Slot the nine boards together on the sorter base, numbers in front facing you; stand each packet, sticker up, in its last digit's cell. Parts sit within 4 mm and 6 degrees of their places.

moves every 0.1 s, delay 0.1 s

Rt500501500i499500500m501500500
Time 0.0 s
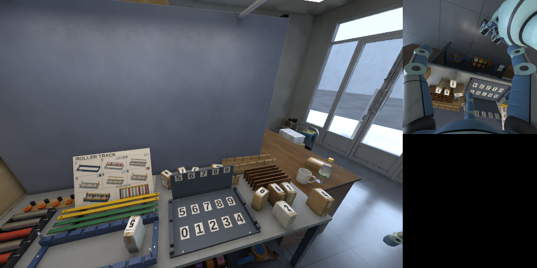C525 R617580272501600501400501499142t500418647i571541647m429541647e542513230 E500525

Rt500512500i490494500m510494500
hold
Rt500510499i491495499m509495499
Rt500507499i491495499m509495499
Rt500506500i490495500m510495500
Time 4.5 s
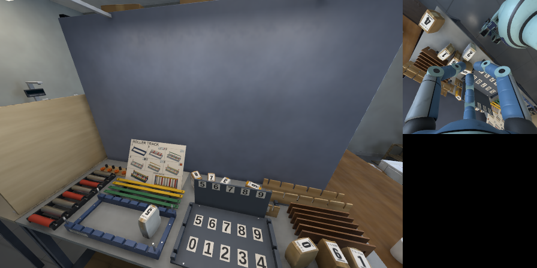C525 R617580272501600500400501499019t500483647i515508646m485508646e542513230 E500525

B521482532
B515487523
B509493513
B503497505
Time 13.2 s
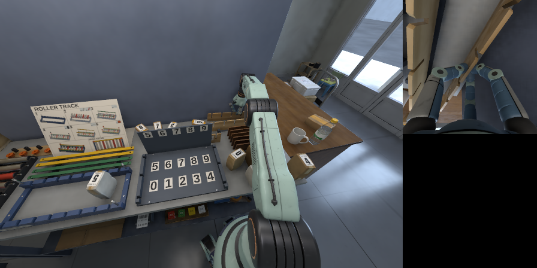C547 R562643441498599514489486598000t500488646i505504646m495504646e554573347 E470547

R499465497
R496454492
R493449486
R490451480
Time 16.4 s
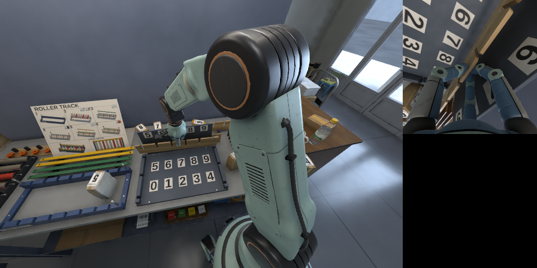C547 R470628358494599512482487597000t500488646i505504646m495504646e518515295 E470547

hold
hold
hold
hold
R499504501499500501500
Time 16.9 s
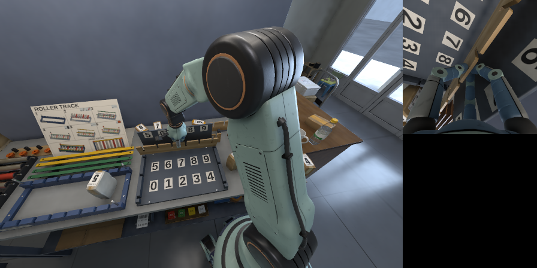C547 R470629358493599513482486597000t500488646i505504646m495504646e518516296 E470547

R497510503
R498513503498499500500
R499513502
R501512502498500500500
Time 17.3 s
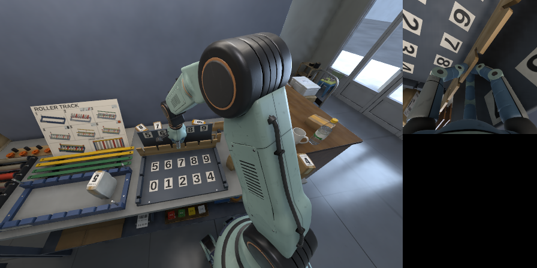C547 R469633359493599510481489598000t500488646i505504646m495504646e516518298 E470547

R503511502
R502510501502500499500
R499510500506500498500
R498510500509500498500
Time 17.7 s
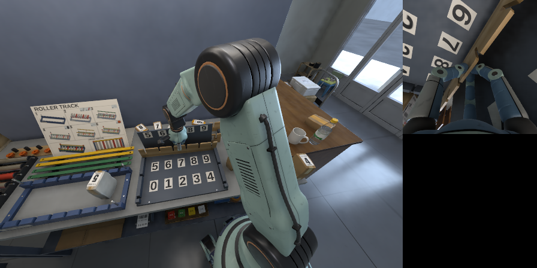C547 R470639359494599513481486597000t500488646i505504646m495504646e514520301 E470547

R498510501510501499500
R498506501507501500500
hold
hold
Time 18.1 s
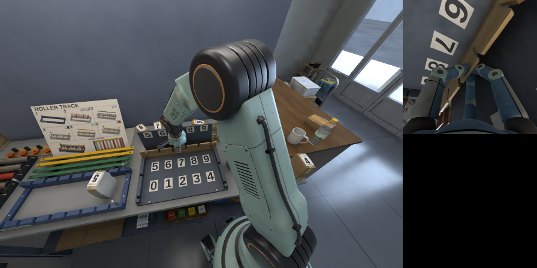C547 R469641360495597522482477596000t500489646i505505646m495505646e512520300 E470547

hold
Rt500522487i475484478m525484478
R500500500t500511493i488491489m512491489
Rt500499499i504500498m496500498
Rt500494501i510504501m490504501
R500499501t500494501
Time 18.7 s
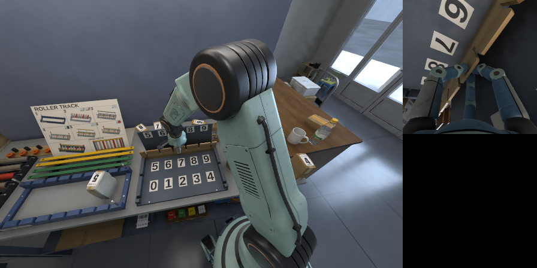C547 R469641360495597523482477596007t500486646i508506645m492506645e512520299 E470547

Rt500495501i509503502m491503502
Rt500498501i504501501m496501501
Ri501500500m499500500
R500498499t500501500
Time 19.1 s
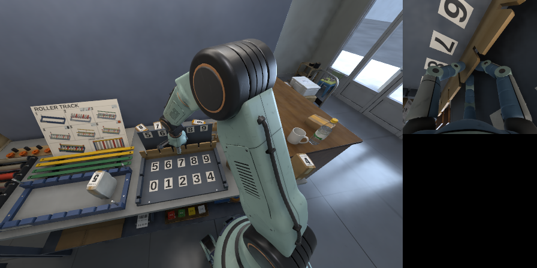C547 R469641360495597523482477596021t500481647i516509647m484509647e512520299 E470547

R500487497
R500474496
R500460498
R500452500499499500500
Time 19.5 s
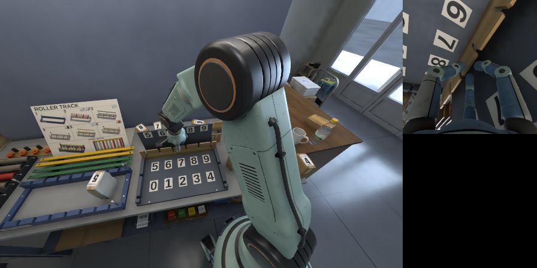C547 R469633359495597523482477596020t500482647i516509647m484509647e515517296 E470547

R500455500499494498500
R500464501499488497500
R499474501498485496500
R500481502498483496500
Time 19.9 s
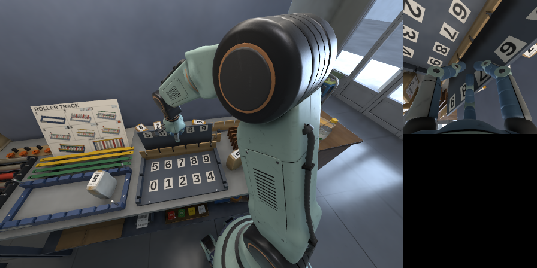C547 R469615359495598521470478593020t500482647i516509647m484509647e521512289 E470547

R500486502498482496500
R500487501497482496500
R500488502498482496500
R500488502498482497500
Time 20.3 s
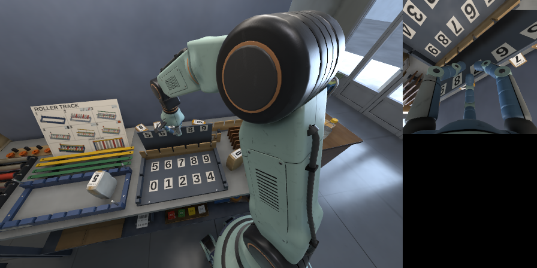C547 R469608359497599516442485580020t500482647i516509647m484509647e522511289 E470547

R500487502498482497500
R501487503498482497500
R501489503497482497500
R500488503497482497500
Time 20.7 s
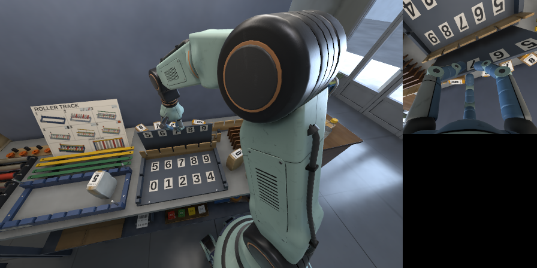C547 R470603360497599513424489564020t500482647i516509647m484509647e522511289 E470547

R500488504498481498500
R501488504498481498500
R502489505497482498500
R502489506497482498500
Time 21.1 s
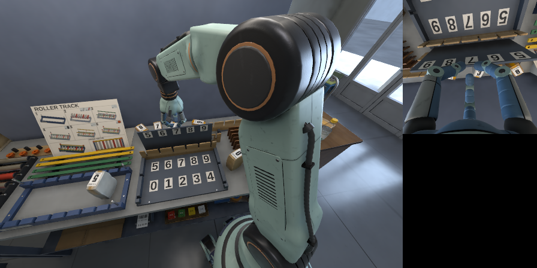C547 R470598362497600509409494540020t500482647i516509647m484509647e522512290 E470547

R501490507498482498500
R501490508498482499500
R502491509497482499500
R503493510497482499500
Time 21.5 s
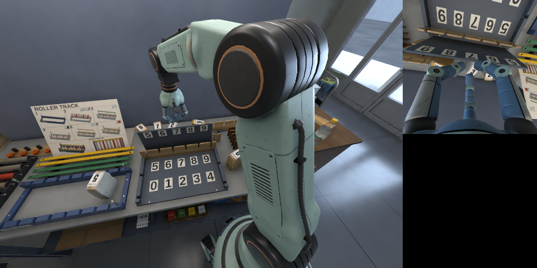C547 R471593365498600504401498514020t500482647i516509647m484509647e521513293 E470547

R503495511498481499500
R503496511498482499500
R504499512497482499500
R504501513497482500500
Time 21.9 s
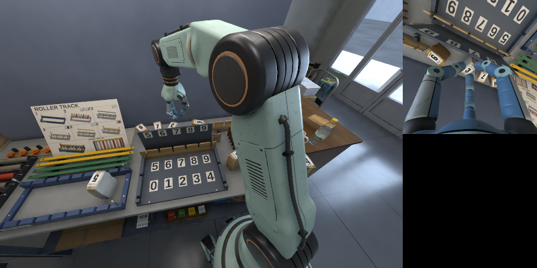C547 R472591369499600500401499486020t500482647i516509647m484509647e520516297 E470547

R503503512498482500500
R503503511498482500500
R504505511497481500500
R503507511497482501500
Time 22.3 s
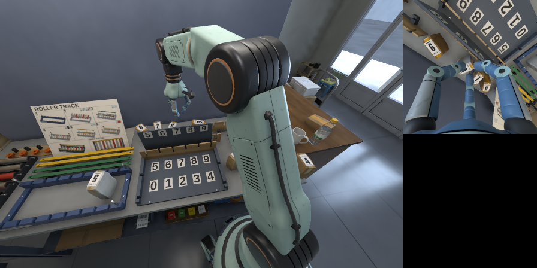C547 R473592374500600496409499459020t500482647i516509647m484509647e518520303 E470547

R502509510497482501500
R502509508498482501500
R502510506498482501500
R502511505497482501500
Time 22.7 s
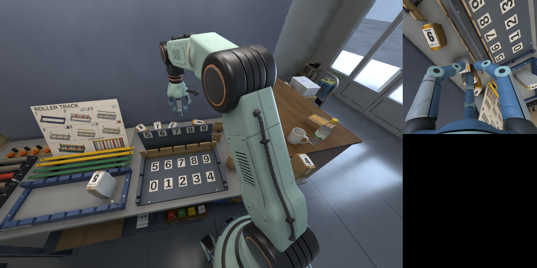C547 R474596378501600492424495435020t500482647i516509647m484509647e517524308 E470547

R501512505497482502500
R501513504497481502500
R501512503497482502500
R501512502497482502500
